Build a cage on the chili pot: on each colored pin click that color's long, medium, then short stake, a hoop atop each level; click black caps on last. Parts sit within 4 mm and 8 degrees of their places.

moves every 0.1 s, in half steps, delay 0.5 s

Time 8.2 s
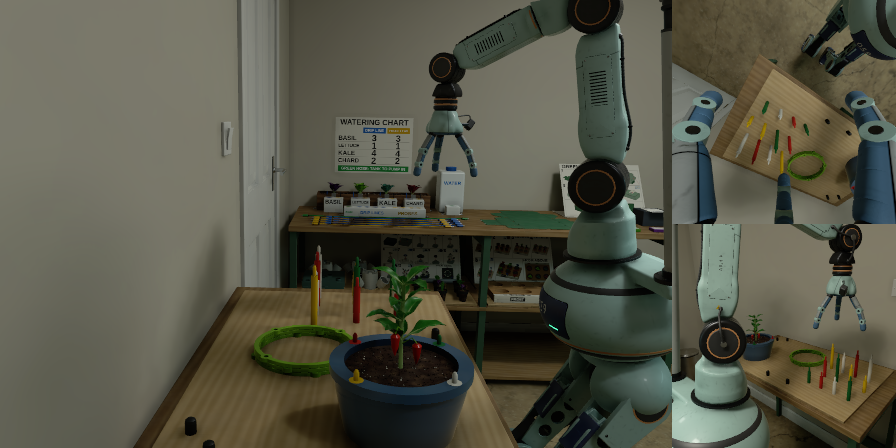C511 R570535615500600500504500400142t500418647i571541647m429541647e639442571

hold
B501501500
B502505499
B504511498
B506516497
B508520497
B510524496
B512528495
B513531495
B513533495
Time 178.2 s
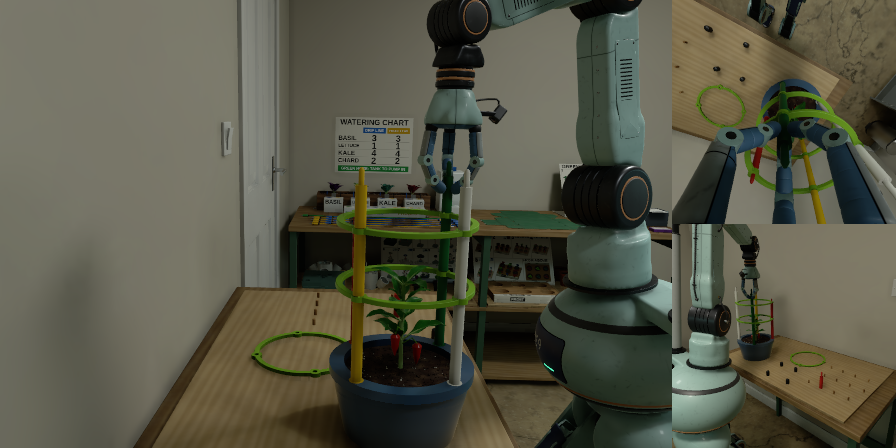C511 R547528476499600498490498401010t500488645i511507645m488507645e620442520

R500500500t500497500i503502500m497502500
Rt500495499i504502499m496502499
Rt500489500i509505500m491505500
Rt500491501
Ri506503501m495502501
R500494500
R502476500m500500501
R502452502
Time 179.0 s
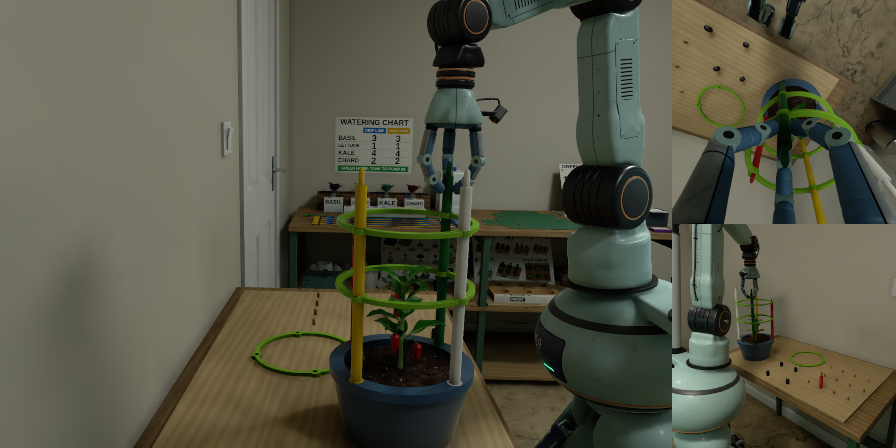C511 R547528476499600498490497401018t500483645i514509645m485509645e620442520

R500426510
R499424530
R496454566
R493488596
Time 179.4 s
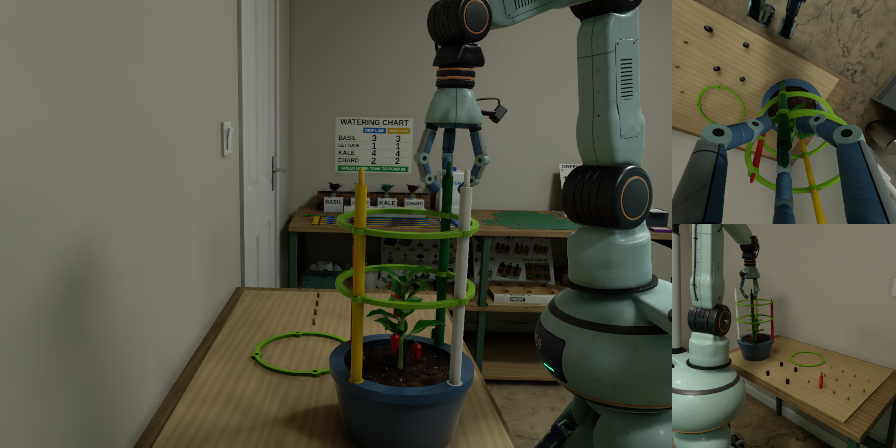C511 R547528476499600498490497401033t500476646i521512646m478512646e621442520

R493516606
R493534604
R494546603
R492552598504500501500
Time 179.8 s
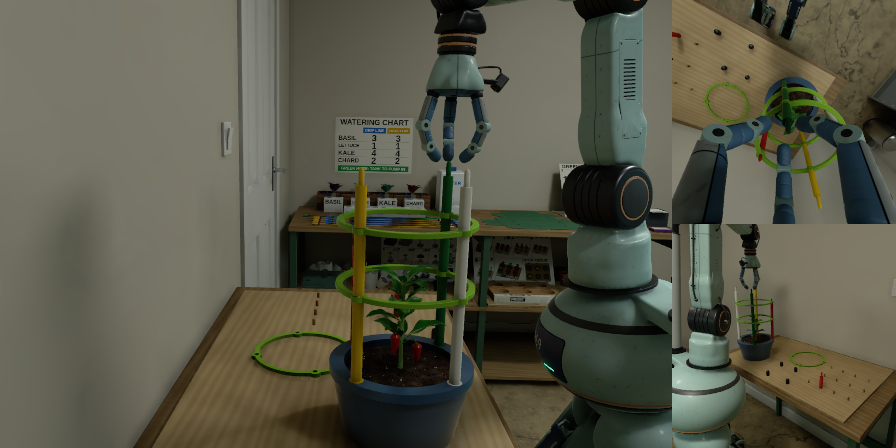C511 R547514479499600497490497401033t500475647i521512646m478513647e624442522

R492558598
R493562594
R494566592
R494570590504500499500
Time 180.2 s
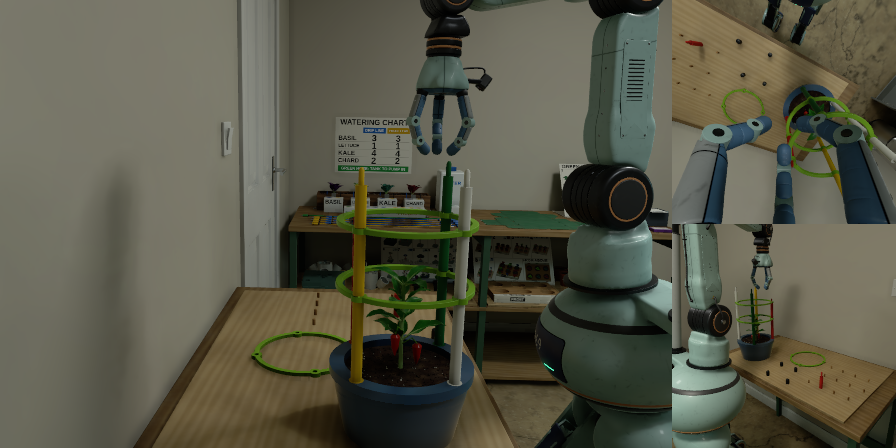C511 R546516504499600496490496401033t500475647i521512646m478513647e631442519

R495570586
R495574586
R495578586
R493578582504500501500
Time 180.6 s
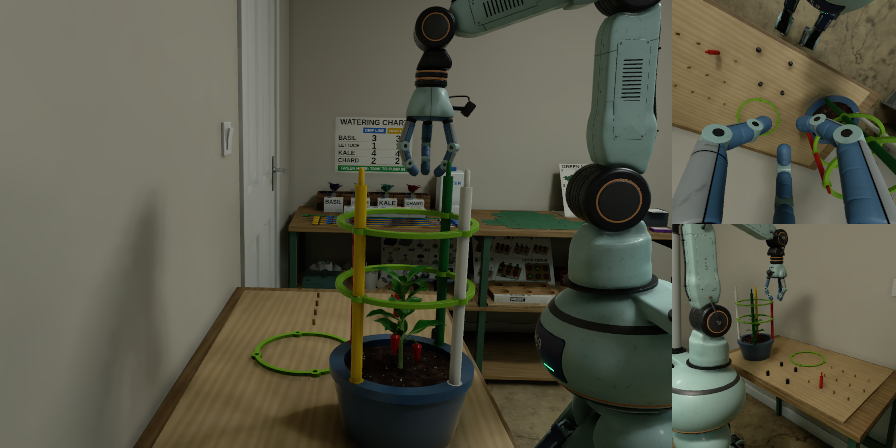C511 R544527522499600497490497401033t500475647i521512646m478513647e629442516

R496580581
R496584579
R496586577
R495588574504500501500
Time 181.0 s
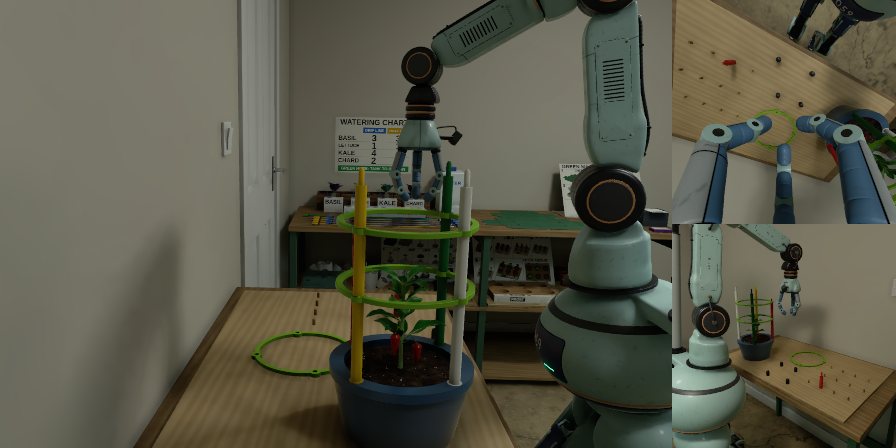C511 R543545544500600497490497401033t500475647i521512646m478513647e614443518

R495588570
R496590566
R497590560
R499584551
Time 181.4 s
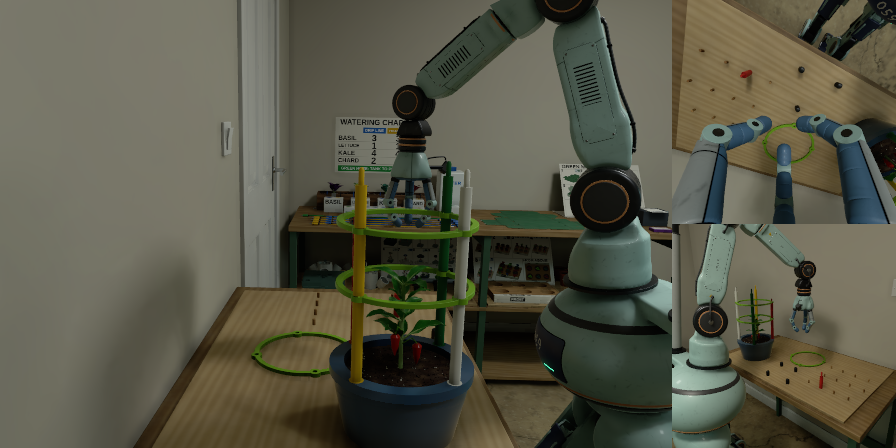C511 R542559559500600498490498400033t500475647i521512646m478513647e603446524

R499574538
R500556522
R500528510
hold
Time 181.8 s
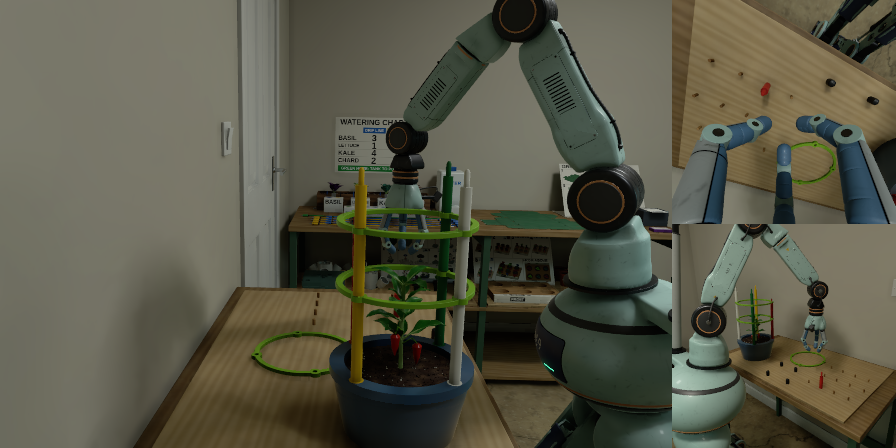C511 R541578575500600499490499400033t500475647i521512646m478513647e589453537

hold
hold
R498518500
R498536500
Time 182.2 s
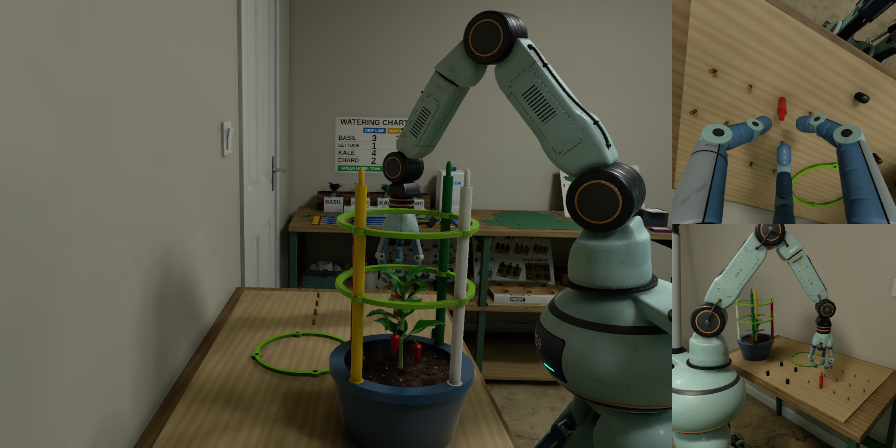C511 R541594583500600499490499400033t500475647i521512646m478513647e579462547

R500552500
R500560500m501499500
R500554498t500504499i495497498m505497498
R500538498t500505500i496498500m504498500
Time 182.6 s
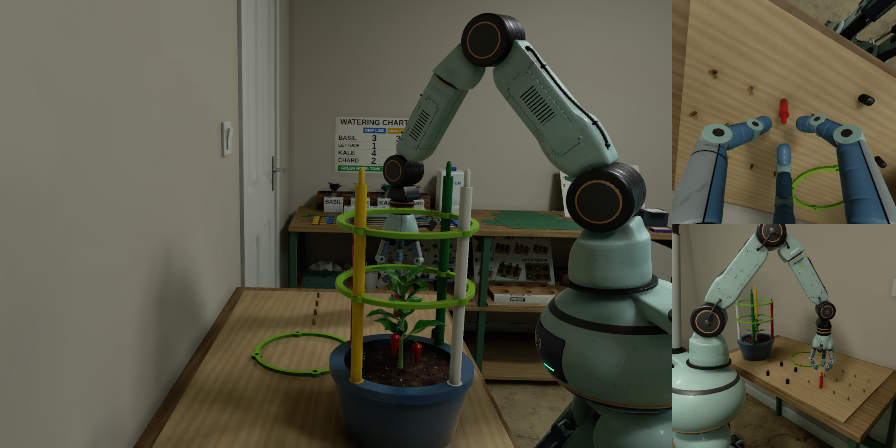C511 R541595584500600500490500400033t500475647i521512646m478513647e579462548

R502520500i497498500m503498500
R500508500t500507498i492495497m509495497
R500502500t500504500i497498500m503498500
Rt500504501i498499501m503498501
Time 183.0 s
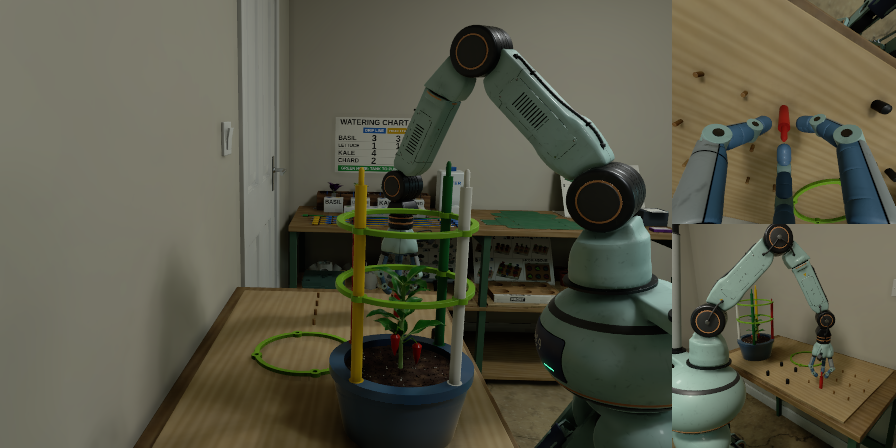C511 R541607583500600499490499400033t500476647i521512646m479512647e572470553

Ri500500502m501500502
Rt500502500i498499501m502499501
Rt500508496i490494495m510494495
Rt500516492i481489488m519489488
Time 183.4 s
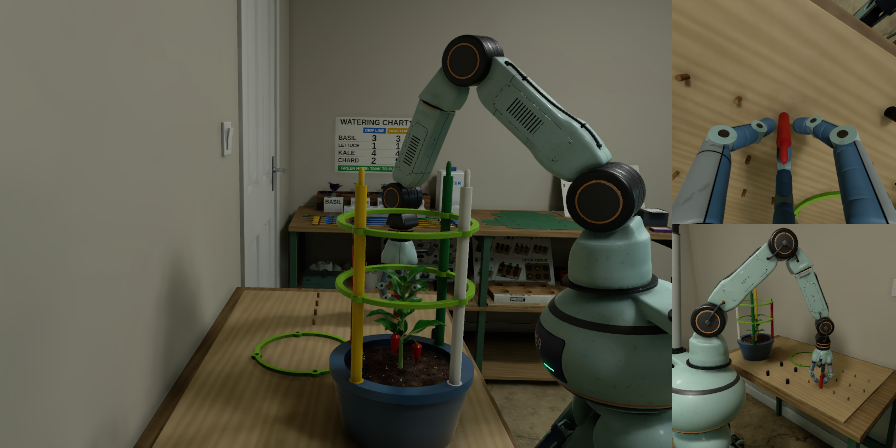C511 R541611583500600500490500400018t500483645i515508645m486508645e571472554

Rt500516492i481489488m520489487
Rt500514493i483491490m517490489
R500496500t500511494i485492491m515491491
R500482500t500510495i486492493m514492492
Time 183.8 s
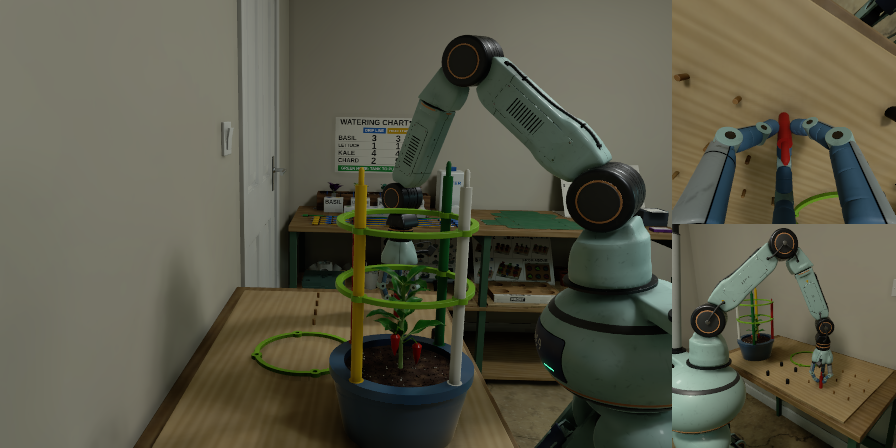C511 R541611583500600500490500400014t500485647i514508647m487508647e571472554

R501462496i487492493m513492492
R495436483i488493493
R490418466t500509496i488493493m512493493
R487412451500500498500i489494494
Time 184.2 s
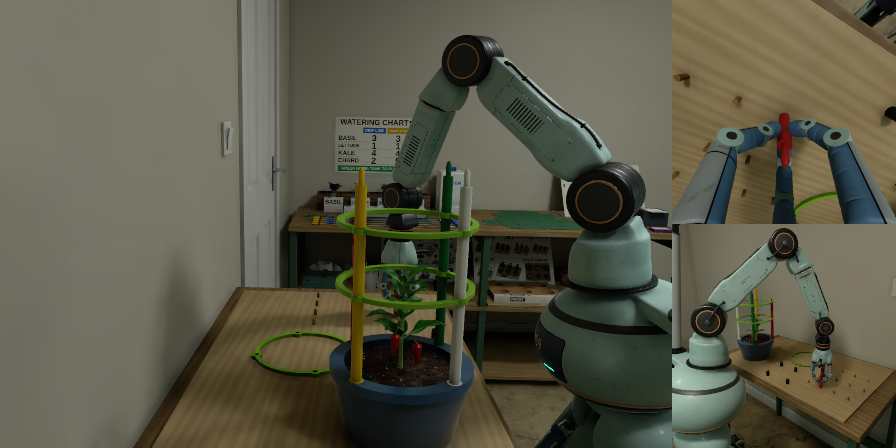C511 R541611583500600500490500400010t500488646i512507645m489507646e571472554

R482412440t500508496m511493494
R481414436i490494494m510494494
R480416431t500508496i491495495m510494495
R480418429t500507496m509495495
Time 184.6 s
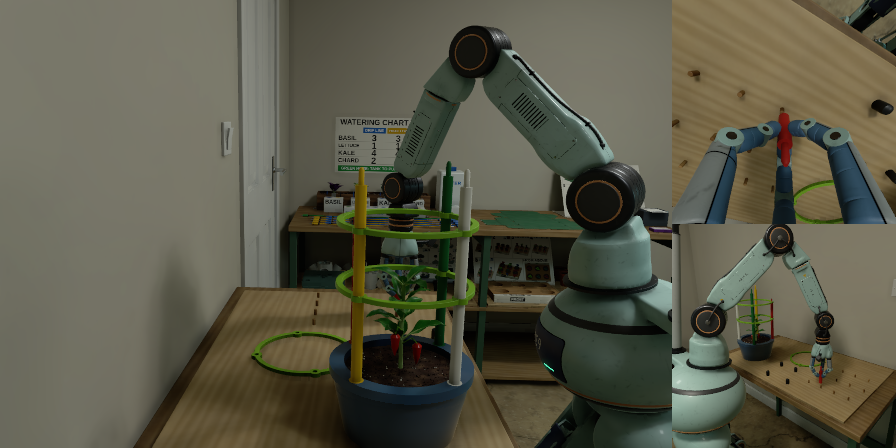C511 R541602582499600500490500400010t500487646i512507646m488507646e575466550

R478418429
R478422429t500507497
R479422427t500508496m510494494
R477424425t500509496i489494494m512493493
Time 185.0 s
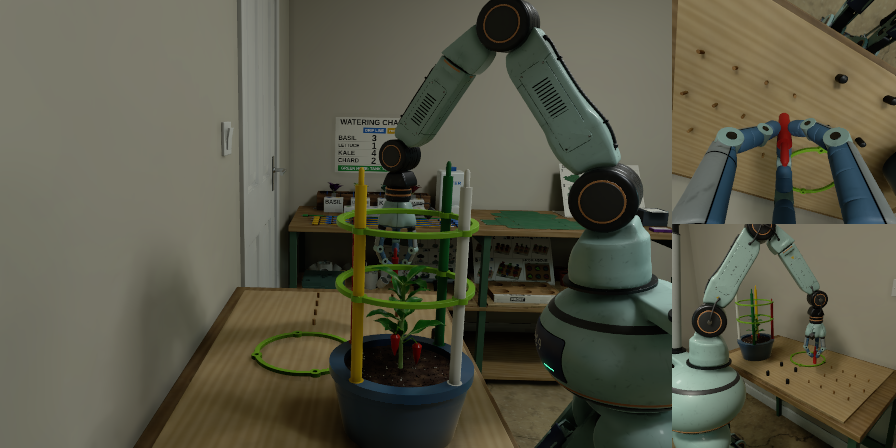C511 R537583570500600501490501400011t500487646i512507646m488507646e585455537

R477426423
R475426422m511494494
R476428420
R476430420
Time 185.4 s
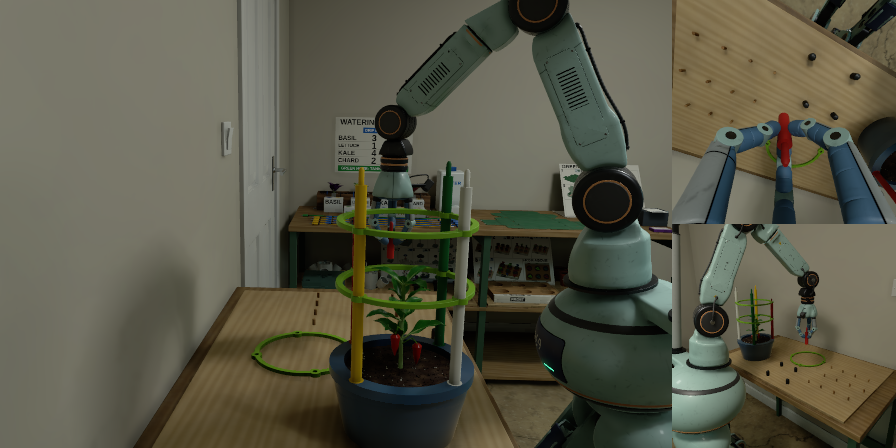C511 R532563552500600501490501400011t500487646i512507646m488507646e597448524

R476430420
R474434418
R474436416t500508496i490494494m510494494
R475438414
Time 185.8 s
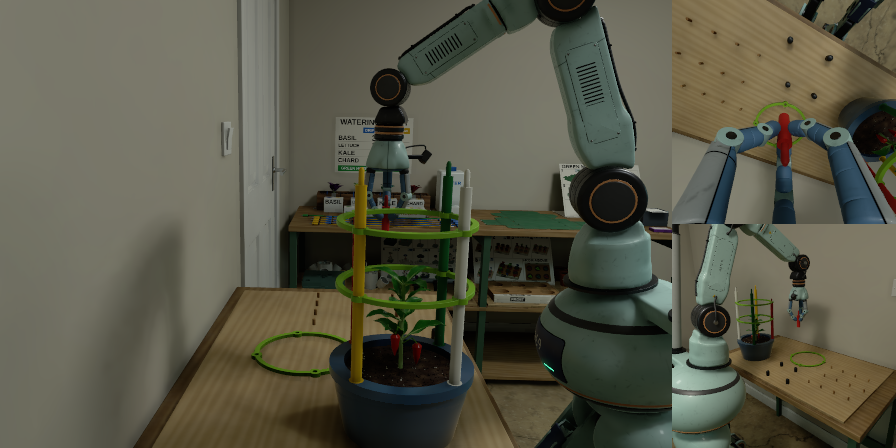C511 R527548537500600501490501400011t500487646i512507646m488507646e603446520

R473442412
R474446410
R472452408
R471462403t500509496i489494494m511494494
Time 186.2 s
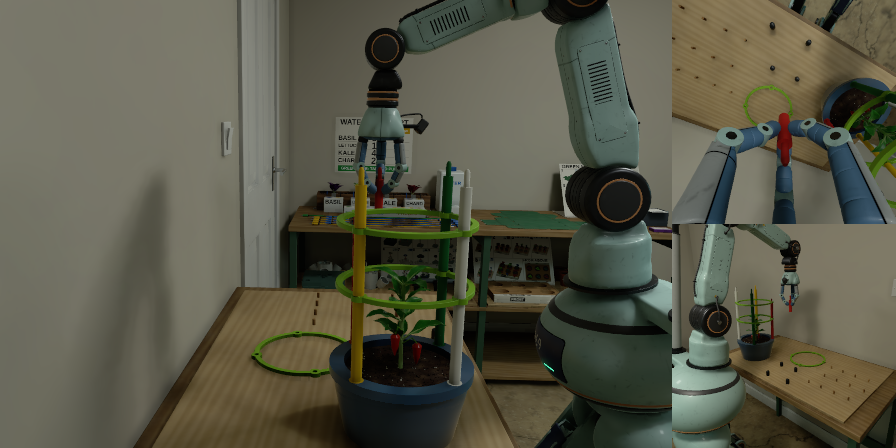C511 R521531517500600501490501400011t500487646i512507646m488507646e605445517

R471476403
R476504416
R481528438
R488534463
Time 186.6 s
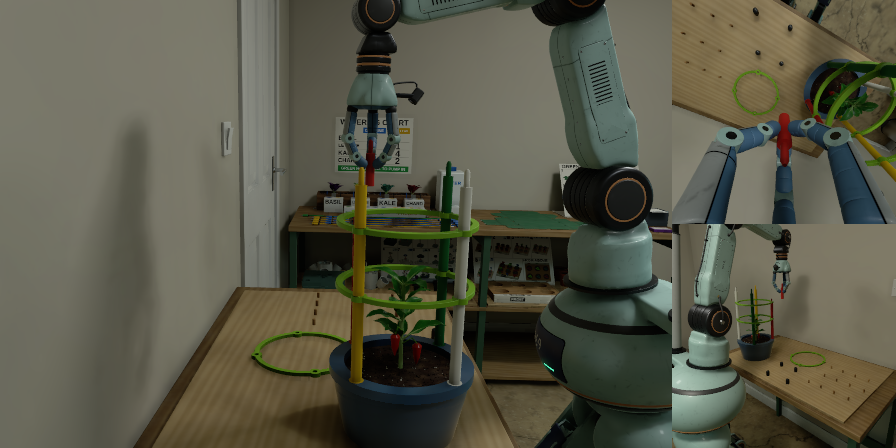C511 R516520500500600501490501400011t500487646i512507646m488507646e601446515

R494530487t500508496i490494495
R498518498
hold
Ri490495495m510494495
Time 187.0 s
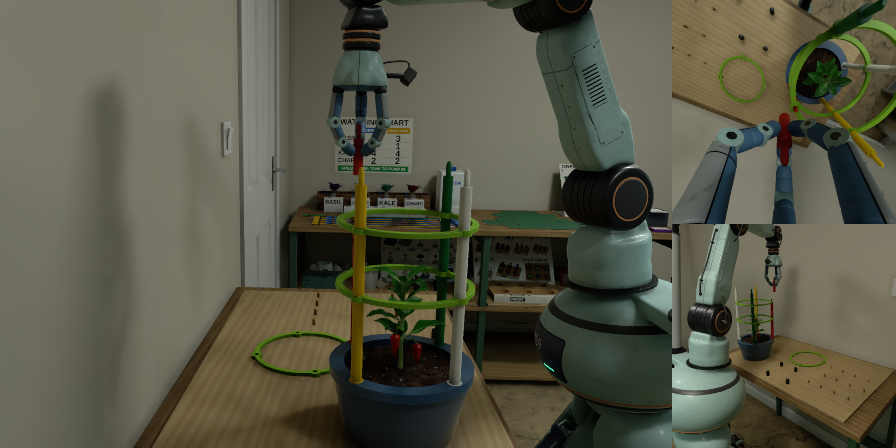C511 R510516478500600501490501400011t500487646i512507646m488507646e590451507

Ri491495495
R502500502t500507496m509495495
R511502506498500500500
R519504509
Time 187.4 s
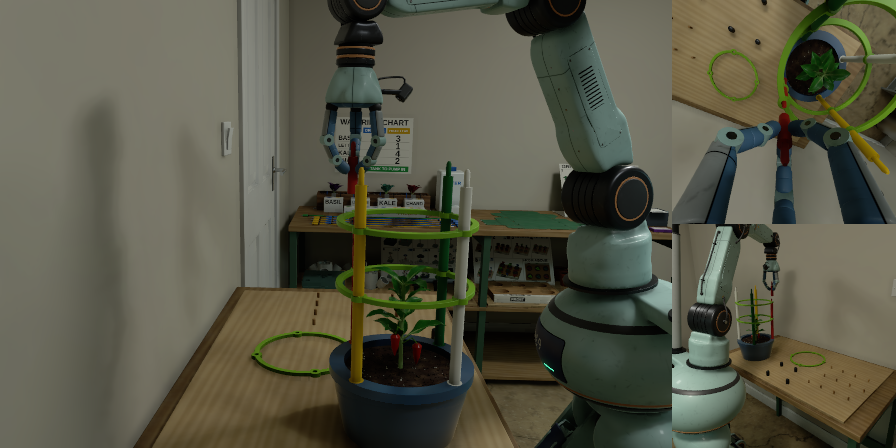C511 R509521475500600500490500400011t500487646i512507646m488507646e589451507

R515510509498500500500t500508496i490494494m511494494
R506512503t500511495i486492492m514492492
R500516500t500518490i479488485m522487484
R500520498t500519489i477487484m524486483
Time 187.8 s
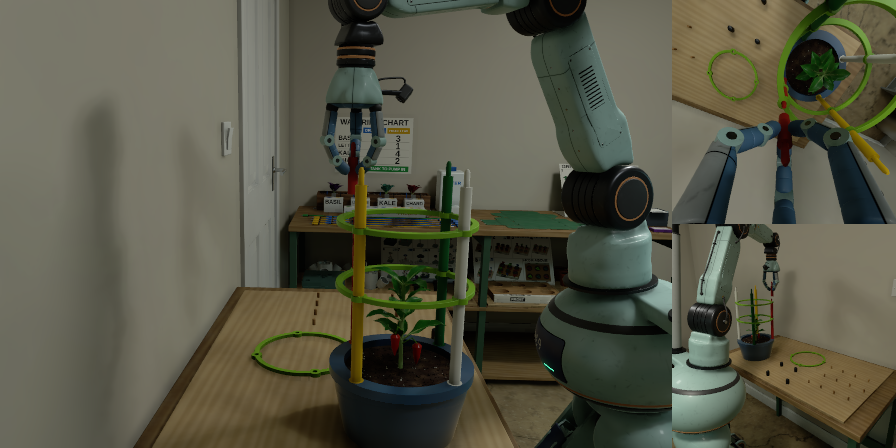C511 R509521476500600500490500400011t500487646i512507646m488507646e590451507

R500522500i477487483
R500524500m524486483
R500528500
R500528500i477487484
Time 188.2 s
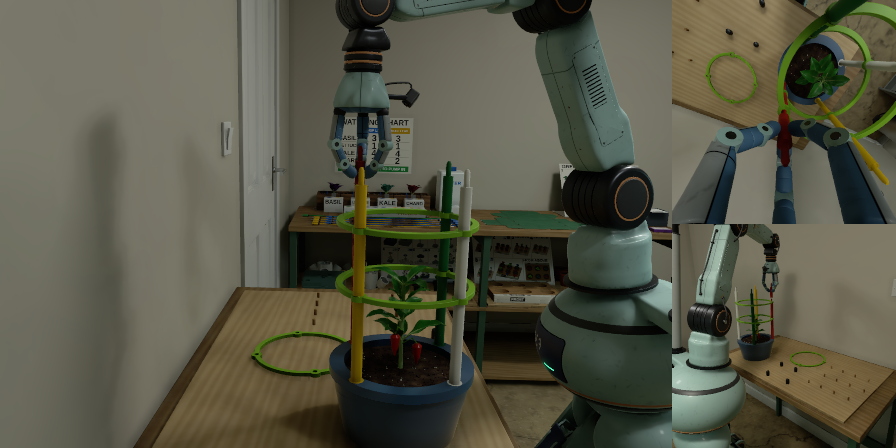C511 R512523477500600499490499400011t500487646i512507646m488507646e592450508

R500526500
R498520500
R498508500
R500494500
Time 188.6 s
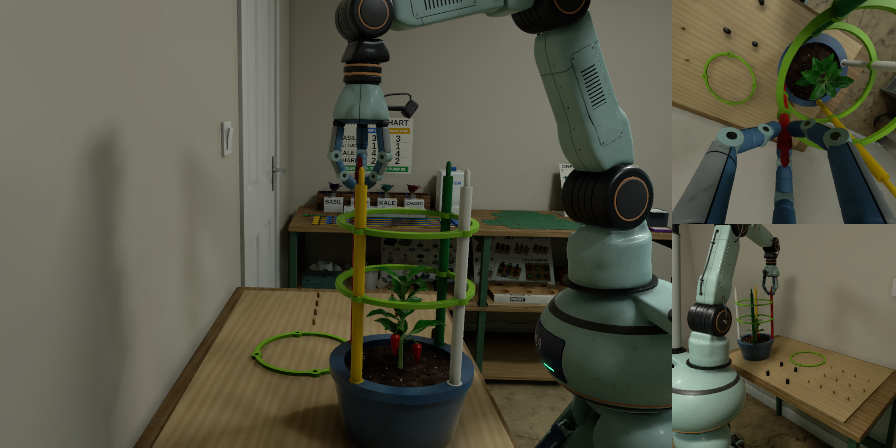C511 R512528477500600499490499400010t500488645i511507645m489507646e592450508

R500494498
hold
hold
Rt500515491i480488486m520488486
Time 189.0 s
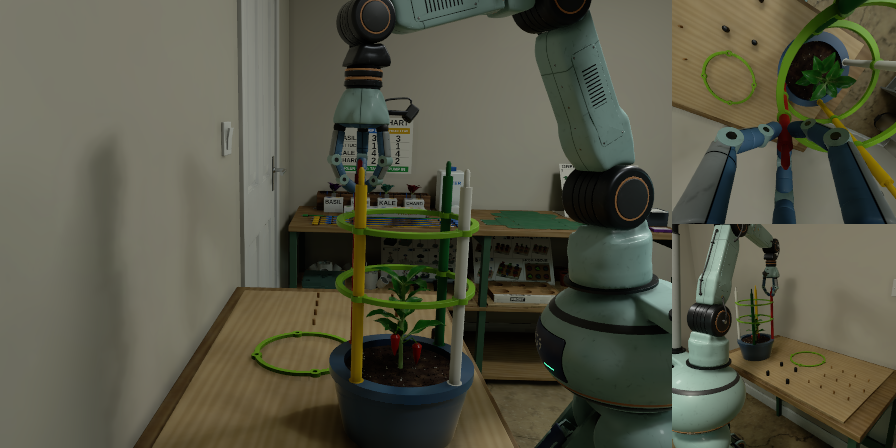C511 R512529477499600498490498400009t500489645i511507645m489507645e592450508

Rt500504499i490494495m510494495
Rt500465507i523513506m475514507
Rt500425497i563537499m440535500
Rt500416485i579546485m425544487
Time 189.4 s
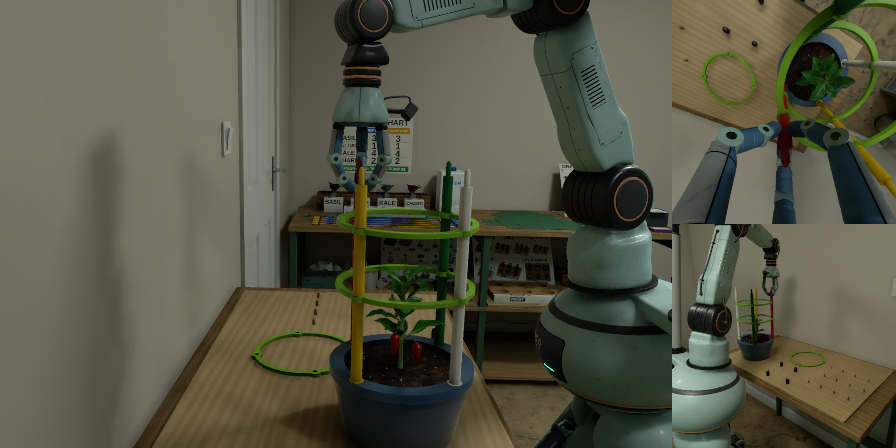C511 R511528477500600499490499400010t500488645i511507645m489507645e591450508

Rt500438477i557533483m443533482
R500500500i529517484m469518483
Rt500487490i514508488m483510487
Rt500492493m491505492
hold
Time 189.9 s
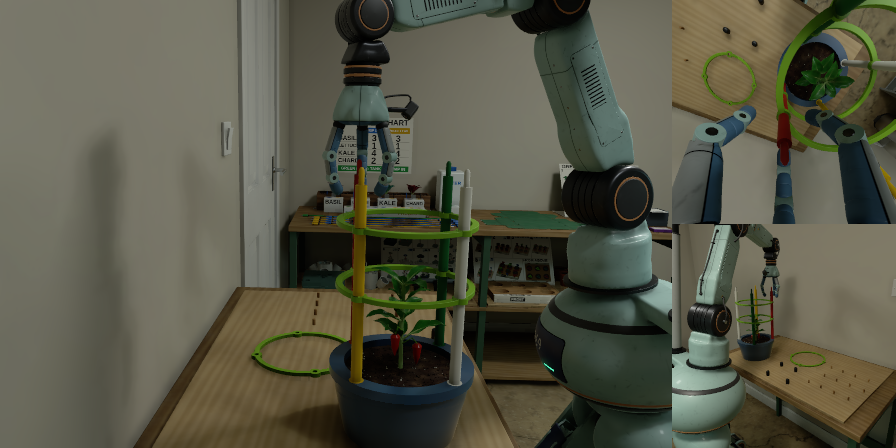C511 R512528477500600499490499400130t500422646i562536650m440535650e592450508

Rt500498498
Rt500501500i499500500m501500500
R500488500t500512510i489493509m511494508
R500470500i489493508
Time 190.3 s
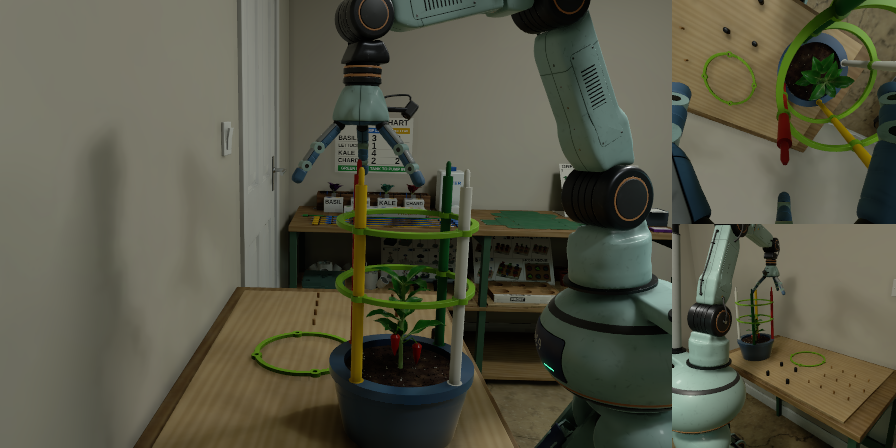C511 R512528477500600499490499400142t500392629i593554631m406554631e592450508

R499444504t500512509i490494508m511494508
R496418509t500513509i492496505m508495506
R486416532500498500500t500512508i489494508m512493509
R473432560500494500500t500511507i490494507m511493508
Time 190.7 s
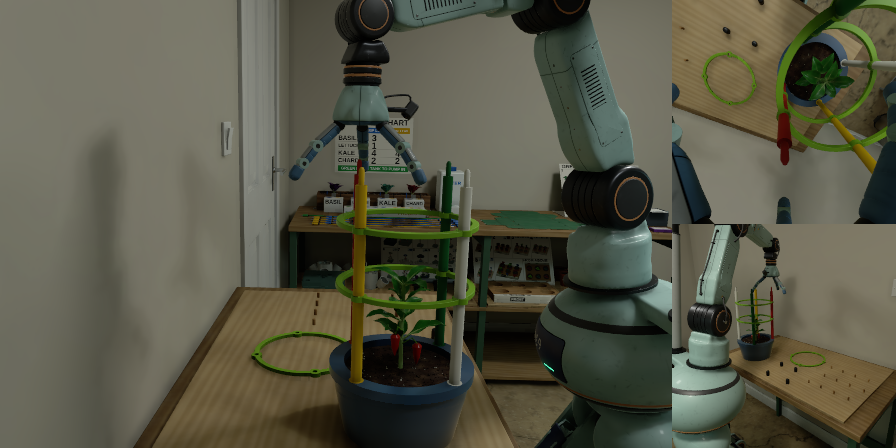C511 R512527477500600499490499400142t500392628i592553631m406555630e592450508

R461462582500492500500t500500499i497498502m503498502
R455496593502490500500t500508503i487493505m513493505
R455528591502486500500t500501501i498499502m503498502
R459554582502484500500t500501501
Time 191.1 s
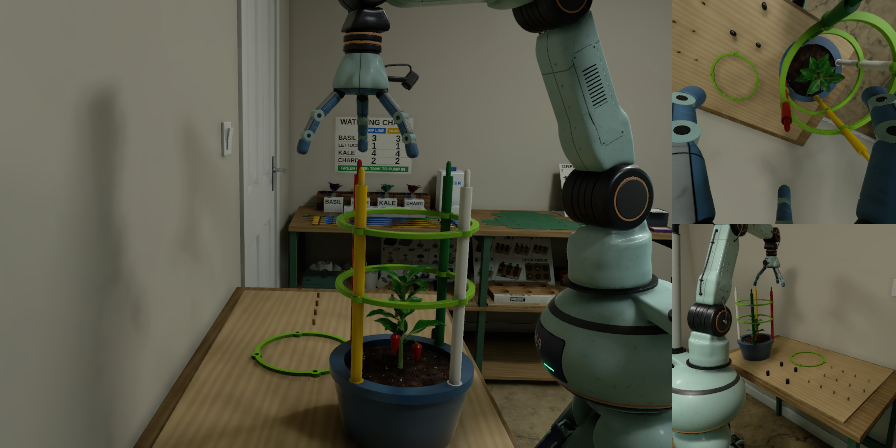C511 R511513478500600499490499400142t500408641i580546640m419547639e593450508

R467574571502484500500i501500500m500500501
R471586560502486500500t500502501i501500500m499500500
R475594550502486500500
R478600543502484502500t500502501i501501499
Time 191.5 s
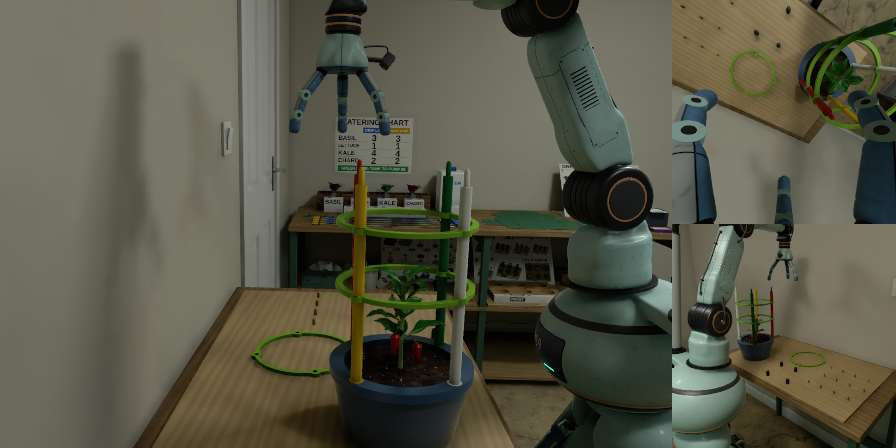C511 R501509499500600498499498400142t500418646i568540647m431540647e587452513

R481604537502484502500
R484606532502486500500
R487606526500486500500
R490606523500484502500
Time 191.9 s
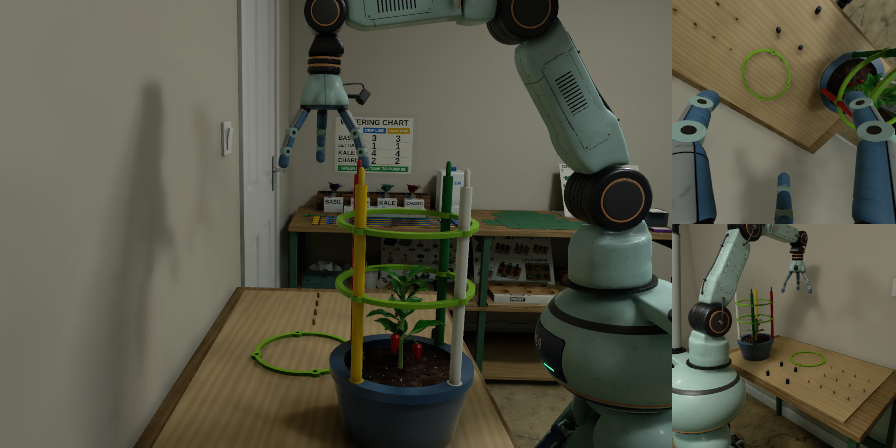C511 R495524512501600499509499400142t500417646i571541647m430540647e582454516

R491606519502484502500
R491608517502486502500
R494610513502486500500
R494610511502484500500
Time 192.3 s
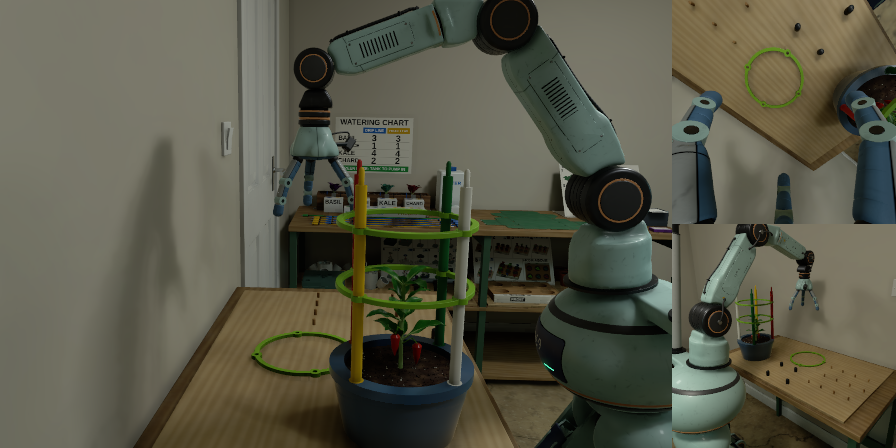C511 R491547519501600499521499402142t500418646i571541646m429540647e575459518

R494608509500484502500
R497608508500486502500
R499600504502488502500
R498588502502490502500
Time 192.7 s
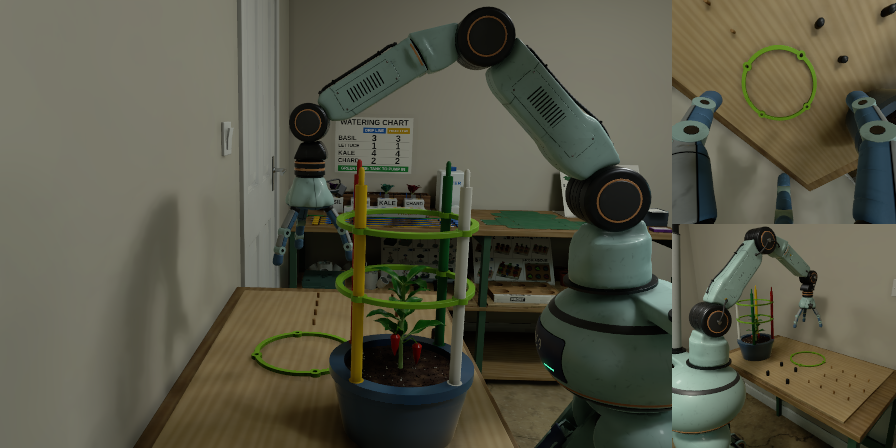C511 R489571524501600499533499405142t500418646i571541646m429540647e567466520

R500568500500492500500
R500546500500494500500
R500524500
R500508500
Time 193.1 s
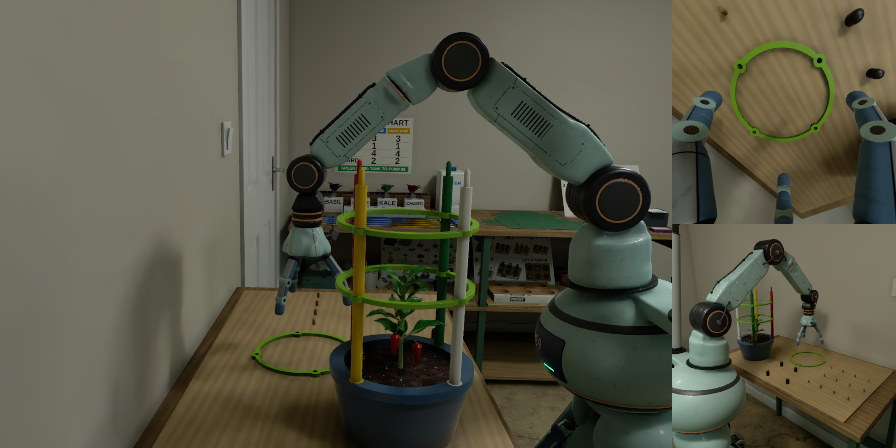C511 R489595525501600500543499410142t500418646i571541646m429540647e557476521

hold
hold
R500516500
R500534502
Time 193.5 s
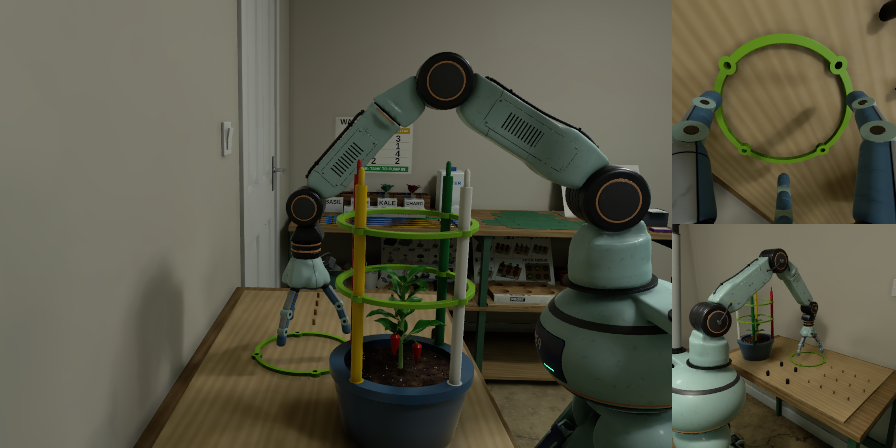C511 R488609525501600500548500412142t500418646i571541646m429540647e550485522

R500542502
R500538500
R500532500
R500522500t500494497i505503497m495503497
R500514500m495504496
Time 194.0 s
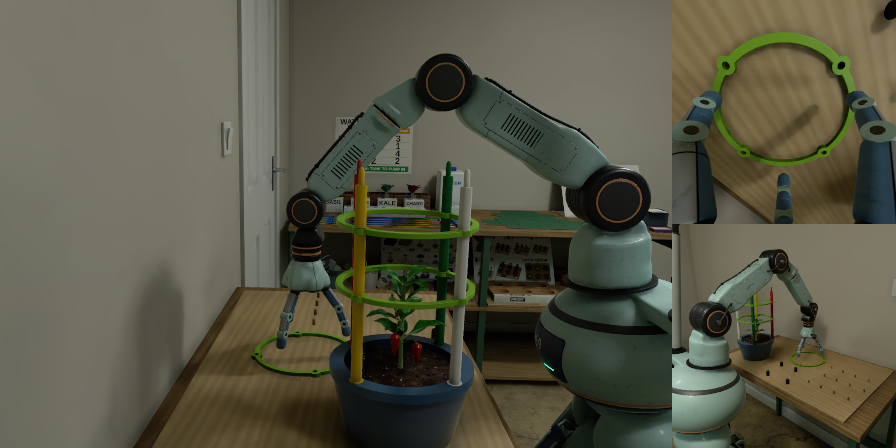C511 R488610526500600500548500412142t500418646i571541646m429540647e550486522

R500508500m495503496
R500506500t500497498i503501498m496502497
Ri503501498m497502498
Rt500497498
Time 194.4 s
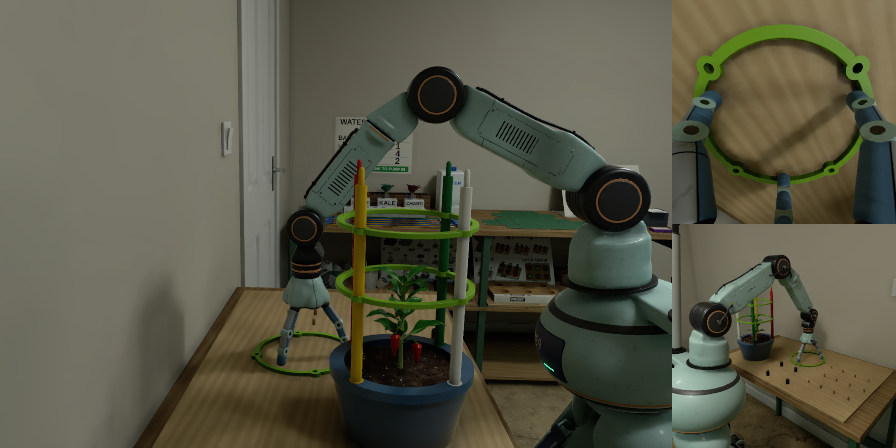C511 R488618526501600500548500412142t500418646i571541646m429540647e546491522

R500504500i503502498
Rm497502498
Ri504502498m496502498
R500502500t500496498
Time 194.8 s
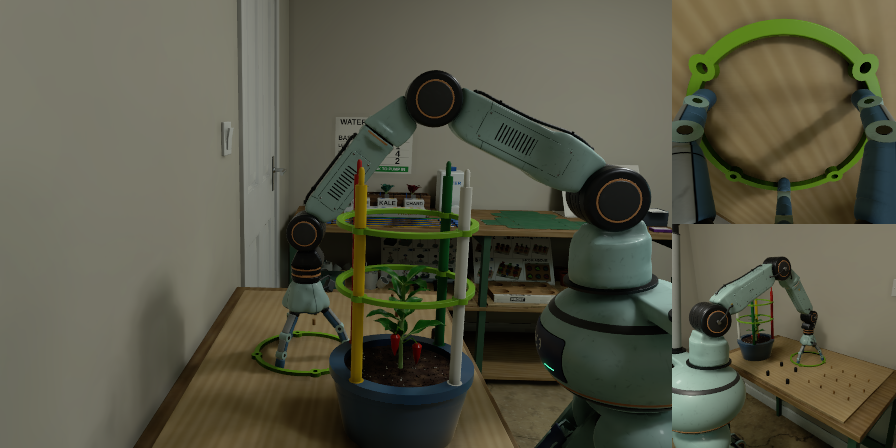C511 R488620526500600500548500412142t500413644i575543644m425543643e546492522

R500486500m496503498
R502462500m495503498
R504430501i505503498
R506406501
R510394502500498500500t500495498
R514390502500496498500m494503497
R520390504500494498500t500496499i506503497
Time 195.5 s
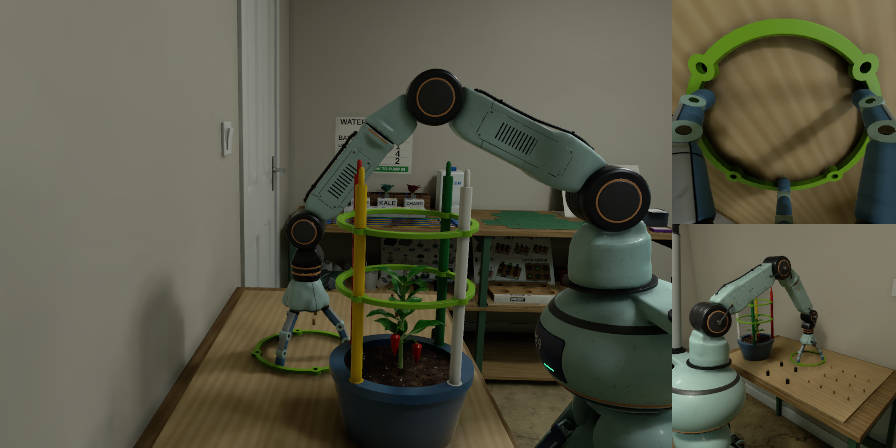C511 R488618526500600500548500412142t500413643i575543644m425543644e546492522

R522390502500492500500m494504496
R524394500498490498500t500497499i506504496
R526394501498490498500t500497499i506504496m493504496
R529394499500490498500m493504496
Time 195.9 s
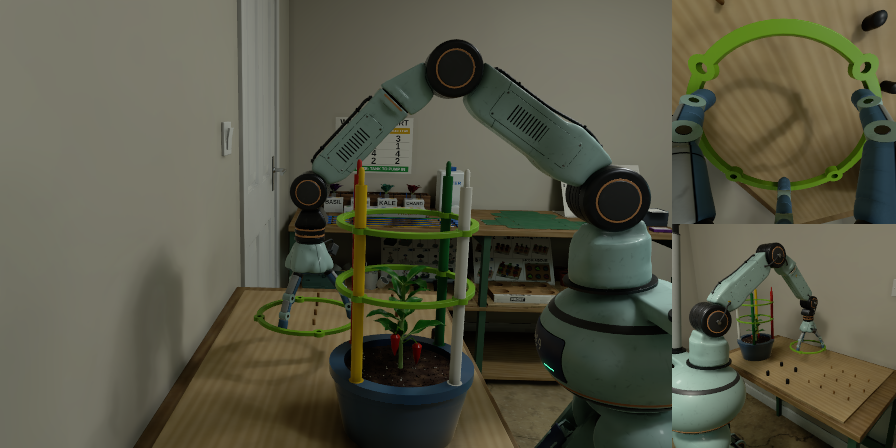C511 R490597526500600500549500413142t500413643i575543644m425543644e554479522

R531394495500488498500i507504496m493504496
R534396492500488498500t500497498i507503495
R537396488500488500500i508503495m492504495
R539398485500488500500
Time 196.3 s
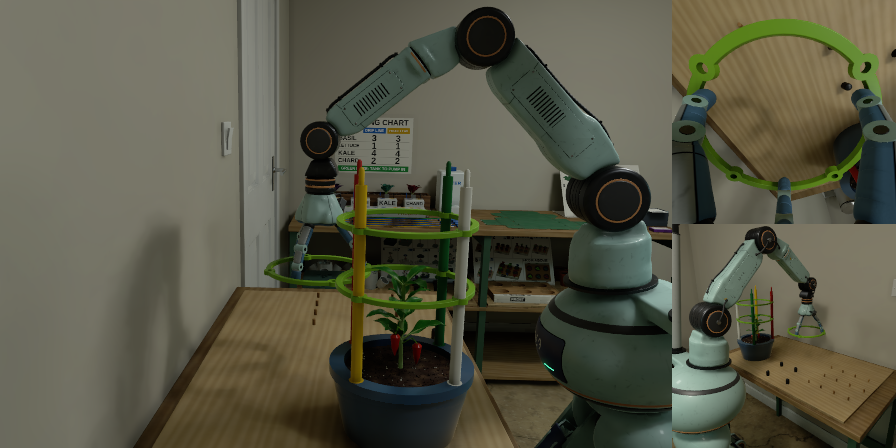C511 R496570526500600500555500417142t500413644i575544644m425544644e570463521

R540400481500488498500
R541400475500486498500
R543404467498488498500
R542406457498488498500t500497499i509503496m491503495
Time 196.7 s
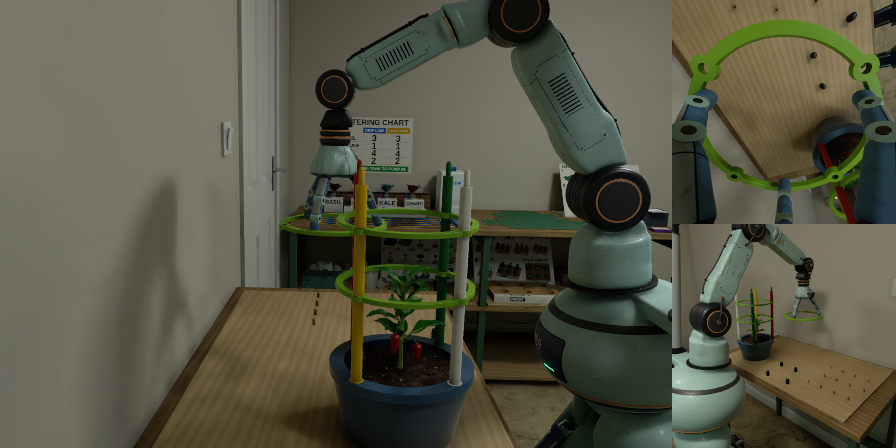C511 R502550525500600500561500421142t500414644i575544644m425544644e581455520

R544412449500488498500
R542422438500488498500t500498499i509503495
R542432426498488498500m490503495
R538446413498488500500
